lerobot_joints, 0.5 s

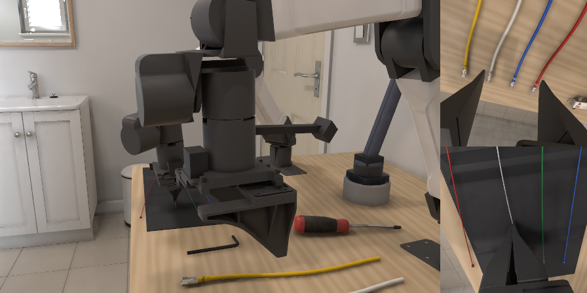R joints 31 43 71 72 89 -57, 419 -123 15, -10 -4 -99, -99 4 10, 0. L joints 1 26 72 83 90 0, 397 296 122, -3 0 -100, 2 100 0, 75. Camera 590 681 337, -32 -91 -25, -94 33 -1
{"right_j1.pos": 31.0, "right_j2.pos": 42.8, "right_j3.pos": 70.6, "right_j4.pos": 72.5, "right_j5.pos": 88.9, "right_j6.pos": -56.8, "right_grip.pos": 0, "left_j1.pos": 0.8, "left_j2.pos": 26.2, "left_j3.pos": 72.2, "left_j4.pos": 83.1, "left_j5.pos": 90.1, "left_j6.pos": -0.3, "left_grip.pos": 100}

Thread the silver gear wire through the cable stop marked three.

{"right_j1.pos": 31.0, "right_j2.pos": 41.8, "right_j3.pos": 67.8, "right_j4.pos": 76.9, "right_j5.pos": 88.9, "right_j6.pos": -56.9, "right_grip.pos": 0, "left_j1.pos": 0.8, "left_j2.pos": 26.2, "left_j3.pos": 72.2, "left_j4.pos": 83.1, "left_j5.pos": 90.1, "left_j6.pos": -0.3, "left_grip.pos": 100}
